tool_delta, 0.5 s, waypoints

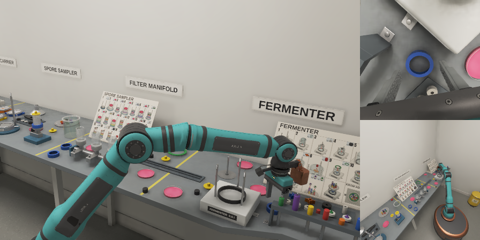R 402 695 1065, 0 100 0, -38 0 92, 74. Base. Camera 745, 1 33 94, 100 -3 0

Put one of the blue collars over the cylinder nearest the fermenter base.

R500500530500500500460 B500500500
